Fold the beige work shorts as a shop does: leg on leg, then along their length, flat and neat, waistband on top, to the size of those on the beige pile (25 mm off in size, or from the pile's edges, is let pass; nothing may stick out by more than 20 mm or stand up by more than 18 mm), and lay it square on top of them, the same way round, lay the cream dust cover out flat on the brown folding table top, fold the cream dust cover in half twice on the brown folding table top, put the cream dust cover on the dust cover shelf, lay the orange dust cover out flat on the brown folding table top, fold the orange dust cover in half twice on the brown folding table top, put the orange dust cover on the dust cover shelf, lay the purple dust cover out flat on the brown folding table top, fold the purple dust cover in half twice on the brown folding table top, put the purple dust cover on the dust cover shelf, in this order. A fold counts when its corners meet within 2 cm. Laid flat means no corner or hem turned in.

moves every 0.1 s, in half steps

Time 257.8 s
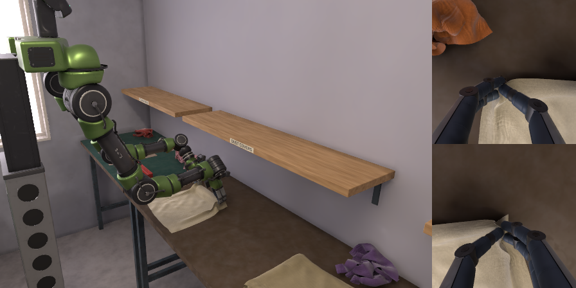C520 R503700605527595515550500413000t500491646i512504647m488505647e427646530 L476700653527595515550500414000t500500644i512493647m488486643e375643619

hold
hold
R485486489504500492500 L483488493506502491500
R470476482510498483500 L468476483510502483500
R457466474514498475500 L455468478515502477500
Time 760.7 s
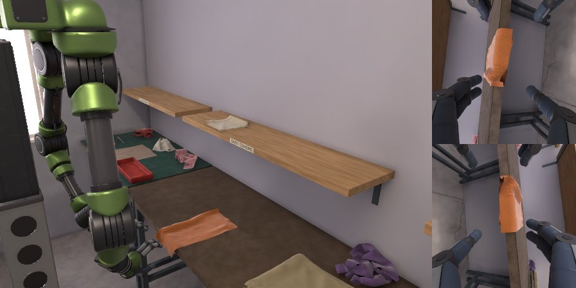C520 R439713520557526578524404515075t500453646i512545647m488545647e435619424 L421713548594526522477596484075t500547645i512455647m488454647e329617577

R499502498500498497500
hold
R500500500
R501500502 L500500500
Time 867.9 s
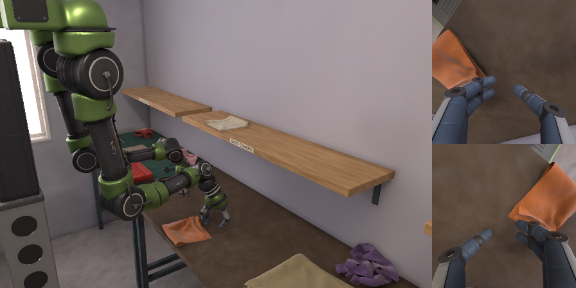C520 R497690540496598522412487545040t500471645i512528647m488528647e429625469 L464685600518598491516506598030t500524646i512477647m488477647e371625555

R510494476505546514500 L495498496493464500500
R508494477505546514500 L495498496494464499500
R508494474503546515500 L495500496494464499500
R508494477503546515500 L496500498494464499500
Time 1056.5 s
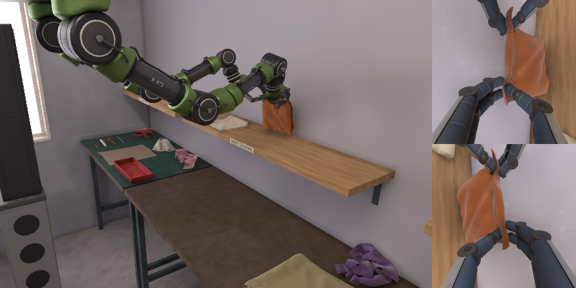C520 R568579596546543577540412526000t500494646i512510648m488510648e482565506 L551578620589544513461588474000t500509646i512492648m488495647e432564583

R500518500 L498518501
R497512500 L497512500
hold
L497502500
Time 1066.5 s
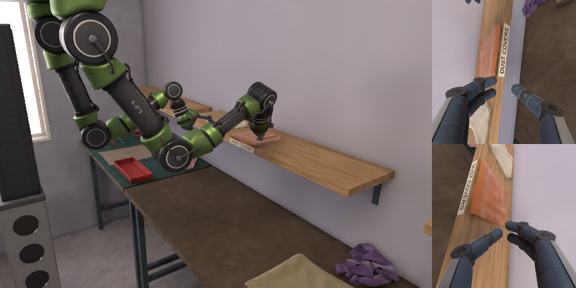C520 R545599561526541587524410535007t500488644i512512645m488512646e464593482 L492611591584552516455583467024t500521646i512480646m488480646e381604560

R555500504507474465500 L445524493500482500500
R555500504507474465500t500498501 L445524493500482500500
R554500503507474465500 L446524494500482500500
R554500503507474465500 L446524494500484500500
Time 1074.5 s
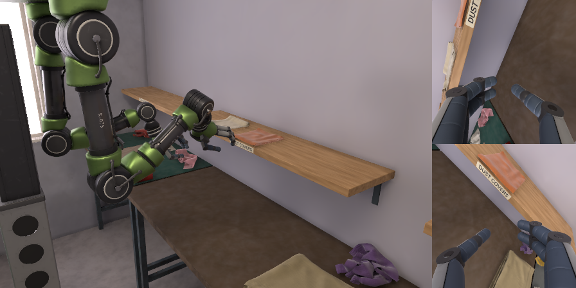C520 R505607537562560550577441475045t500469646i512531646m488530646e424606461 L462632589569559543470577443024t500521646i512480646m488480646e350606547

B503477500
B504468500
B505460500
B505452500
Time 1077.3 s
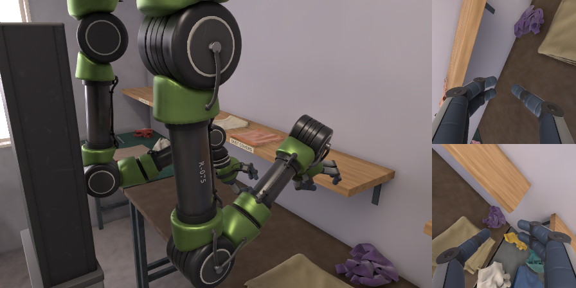C520 R570607459562560550577441475045t500469646i512531646m488530646e489606383 L527632511569559543470577443024t500521646i512480646m488480646e415606469

hold
R497500500 L497500500
R499508498e501508502 L499508498e501508502
R499518498e501520502 L499518498e501520502
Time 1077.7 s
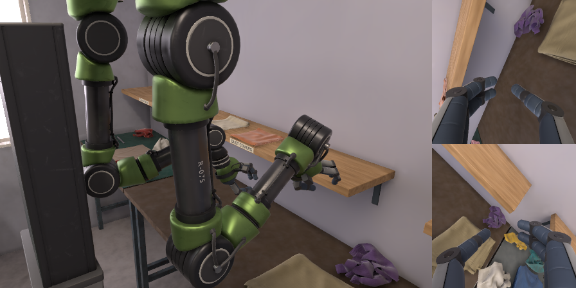C520 R570607460562560550577441475045t500469646i512531646m488530646e489606383 L527632511569559543470577443024t500521646i512480646m488480646e415606469

R499532498e501534502 L499532498e501534502
R499544498e500546500 L499544498e500546500
R497556500e499552498 L497556500e500552500
R497566500e495556496 L497566500e499556498
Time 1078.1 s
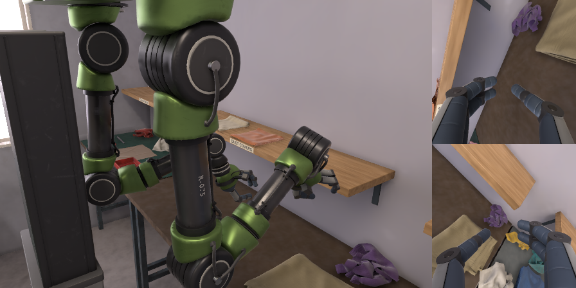C520 R570615460562560550577441475045t500469646i512531646m488530646e488613383 L527640511569559543470577443024t500521646i512480646m488480646e415612469

R497566500e495558496 L497566500e499556498
R497562500e499558498 L499562498e500558500
R499558498e500558500 L499558498e500558500
R499558498e500558500 L499558498e500558500
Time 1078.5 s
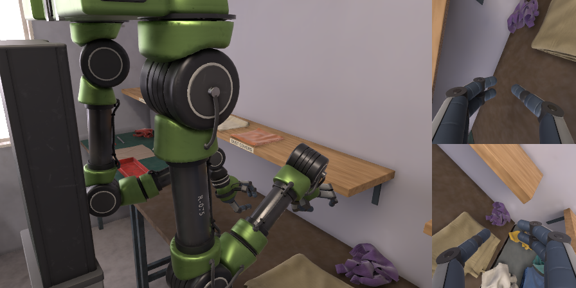C520 R570625460562560550577441475045t500469646i512531646m488530646e488622382 L527650511569559543470577443024t500521646i512480646m488480646e414621469

R499556498e501558502 L499556498e500558500
R497556500e500558500 L497556500e500558500
R497554500e501558502 L497554500e501558502
R497554500e501558502 L497556500e500558500
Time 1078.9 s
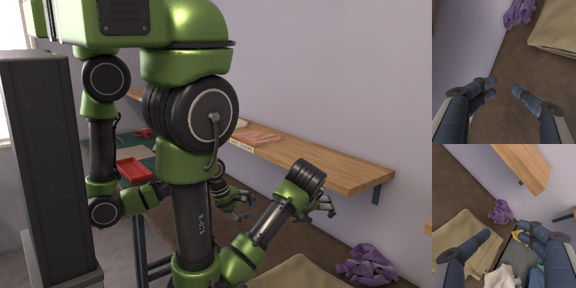C520 R570634460562560550577441475045t500469646i512531646m488530646e488631382 L527659511569559543470577443024t500521646i512480646m488480646e414630469

R499556498e500558500 L499556498e501558502
R499554498e501558502 L499554498e503558500
R499556498e501558502 L499554498e503558500
R499558498e500558500 L499558498e500558500
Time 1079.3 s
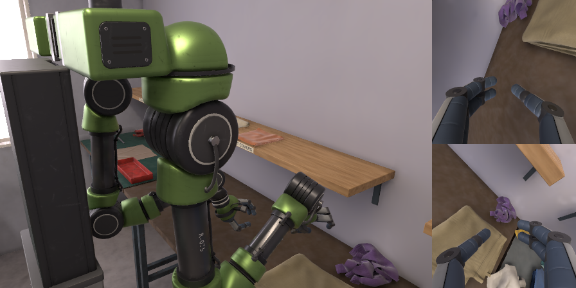C520 R570643460562560550577441475045t500469646i512531646m488530646e488640382 L527668511569559543470577443024t500521646i512480646m488480646e414639469

R499558498e500558500 L499558498e500558500
R497558500e500558500 L497558500e500558500
R497554500e500558500 L497554500e500558500
R497554500e501558502 L497554500e501558502
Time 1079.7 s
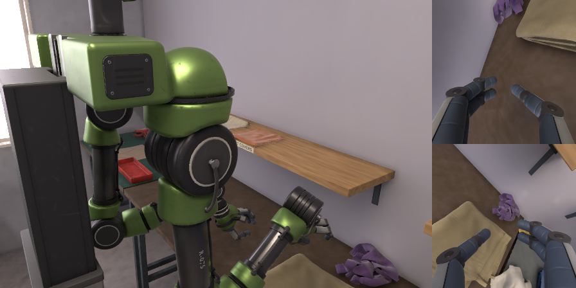C520 R570652460562560550577441475045t500469646i512531646m488530646e488649382 L527677511569559543470577443024t500521646i512480646m488480646e414648469

R499554498e501558502 L499554498e503558500
R499552498e502558503 L500552500e503558500
R499544498e505558504 L500544500e504558502
R499532498e505544504 L499532498e504546502
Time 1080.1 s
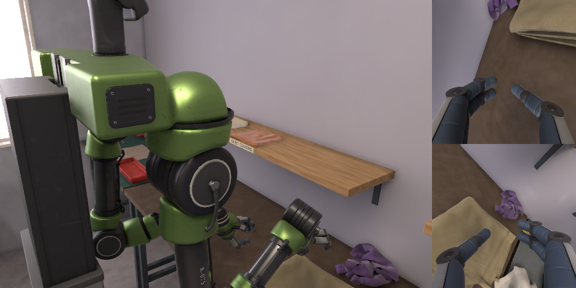C520 R570660460562560550577441475045t500469646i512531646m488530646e488658383 L527685511569559543470577443024t500521646i512480646m488480646e414657469

L499518498
hold
hold
L497502500
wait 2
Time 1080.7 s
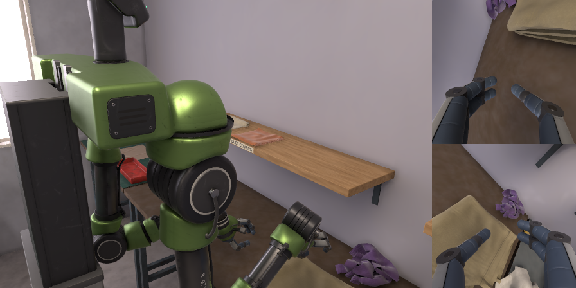C520 R570661460562560550577441475045t500469646i512531646m488530646e489661383 L527686511569559543470577443024t500521646i512480646m488480646e415661469

R497500500
R498502501
R515516517502506503500
R536534536504512509500
R555548552507518513500
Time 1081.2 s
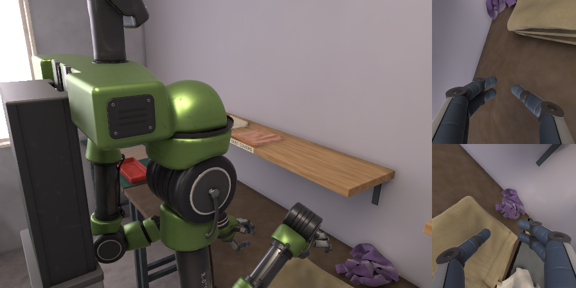C520 R572664462562561549577443472045t500469646i512531646m488530646e490661384 L526686511569559543470577443024t500521646i512480646m488480646e415661469

R563554560506520515500
R565558562506522515500
R563556560506522515500
R559554554507524517500
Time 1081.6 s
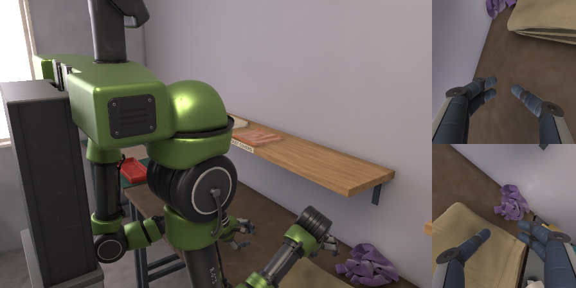C520 R582673471562565544578450462045t500469646i512531646m488530646e498660390 L527686512569559543470577443024t500521646i512480646m488480646e415661469

R556548546508524521500
R553544538508526524500
R553542536509526526500
R552542534509526526500
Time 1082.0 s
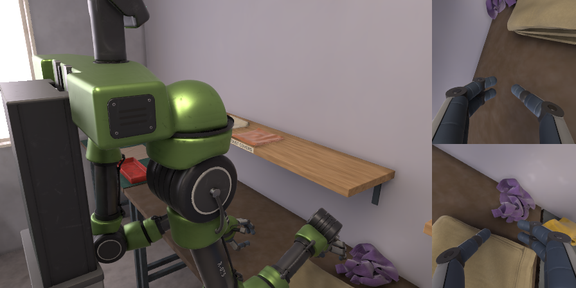C520 R591680478560570538577462449045t500469646i512531646m488530646e506657397 L527686511569559543470577443024t500521646i512480646m488480646e415661469

R553540536509526526500
R552540534509528526500
R551540532508526524500
R538530522506520518500
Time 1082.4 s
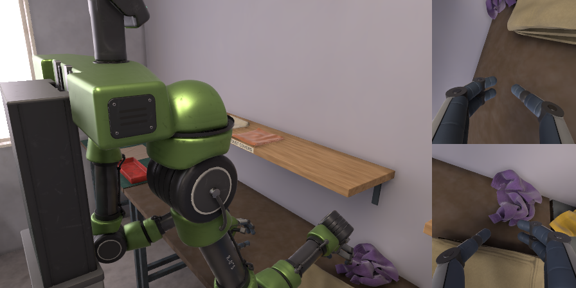C520 R599687484555577533573475437045t500469646i512531646m488530646e514654402 L527686511569559543470577443024t500521646i512480646m488480646e415661469

hold
hold
hold
hold
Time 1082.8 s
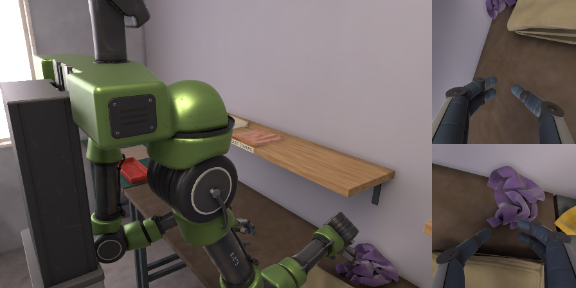C520 R602690485553579531571479433045t500469646i512531646m488530646e517653404 L527686511569559543470577443024t500521646i512480646m488480646e414661469

hold
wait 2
R500500500
R501500502
hold
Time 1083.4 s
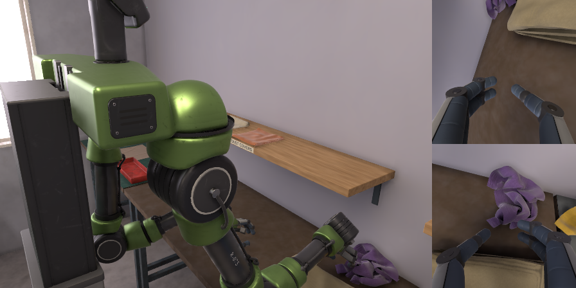C520 R602690485553579531571479433045t500469646i512531646m488530646e517652404 L527686511569559543470577443024t500521646i512480646m488480646e414661469

hold
hold
hold
R501504504498488497500t500505500i500495500m500495500
R501510512495476494500
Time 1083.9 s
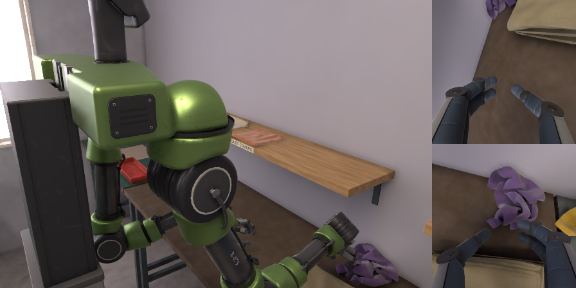C520 R603690486553579532572479434044t500469646i512530646m488530646e517652405 L527686511569559543470577443024t500521646i512480646m488480646e414661469

R503514518493466490500t500505500
R502516520492462489500t500504500i500496500m500496500
R502514520492460489500t500506498i500496499m500496499
R502514520492460489500t500502500i500498500m500498500
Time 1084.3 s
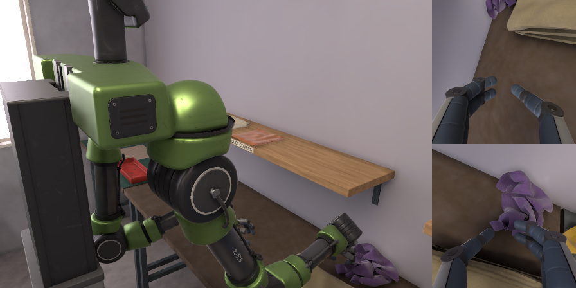C520 R603692489550577539582472450032t500476645i512524646m488524646e521650407 L527686511569559543470577443024t500521646i512480646m488480646e414661469

R504514519492460489500t500506498i500496499m500496499
R505514521492460489500t500511497i500492498m500491498
R505516521490460490500t500498501i500500501m500500501
R505514521490462490500
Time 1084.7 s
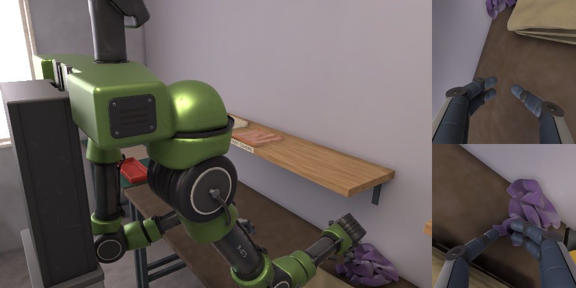C520 R604695492546576545589465470019t500483643i512519645m488518645e525647410 L527686511569559543470577443024t500521646i512480646m488480646e414661469

R502512513494472492500
R500506507496484495500
Rm500501500
hold
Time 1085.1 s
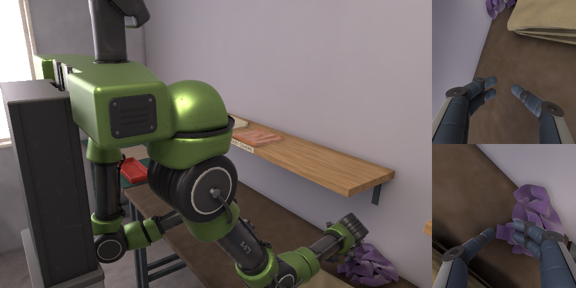C520 R605697494543576549590461482030t500476646i512523647m488522647e527645412 L527686511569559543470577443024t500521646i512480646m488480646e414661469

hold
hold
R507494507500498497500t500498500i500502500m500502500
R515492511502496496500
R517498513499496498500t500499500
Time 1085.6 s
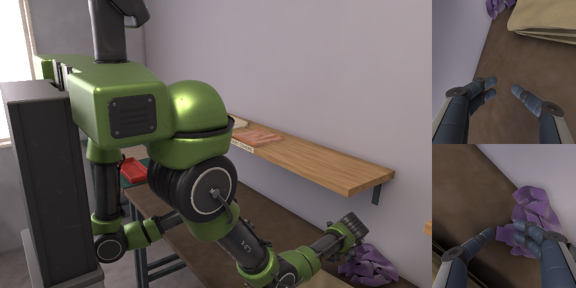C520 R606696495543576549590460483033t500475646i512524647m488524647e528644413 L527686511569559543470577443024t500521646i512480646m488480646e414661469

R510508507495498504500
R505514504493500507500
R501516502491502509500
R501518502490502510500
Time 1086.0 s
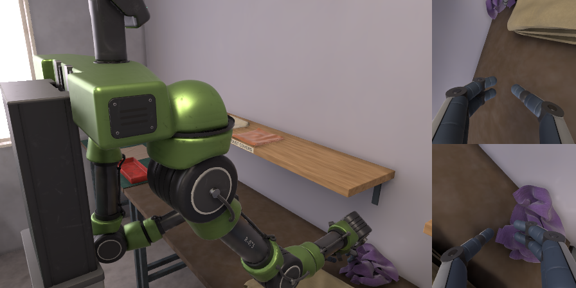C520 R607698496541578547591462484033t500474646i512525647m488525647e532641415 L527686511569559543470577443024t500521646i512480646m488480646e414661469

R501518502490502510500
R500518500490502510500
R499516498487504509500
R497516500487504509500
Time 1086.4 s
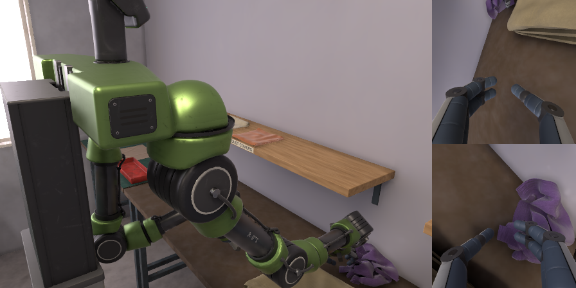C520 R607702497537583542593466485033t500474646i512525647m488525647e535638418 L527686511569559543470577443024t500521646i512480646m488480646e414661469

R497516500487504509500
R499516498487502509500
R499516498489502508500
hold
